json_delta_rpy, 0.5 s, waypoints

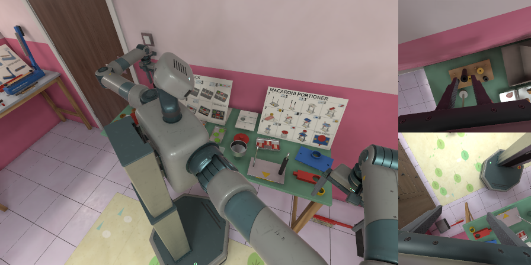R 347 -492 317, 0 0 -100, 0 100 0, 128. L 282 838 153, 6 3 -100, 45 -89 0, 38. Base. Camera -127 -495 987, 34 60 -73, 83 -56 -7

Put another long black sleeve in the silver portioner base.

{"right": {"position": {"x": 0.1, "y": 0.2, "z": 0.1}, "rotation": {"roll": 0.0, "pitch": -0.1, "yaw": 0.0}}, "left": {"position": {"x": 1.1, "y": 1.7, "z": -46.0}, "rotation": {"roll": 0.0, "pitch": -0.2, "yaw": -0.2}}, "base": {"forward": 0.0, "left": 0.1, "turn_left": 0.0}}
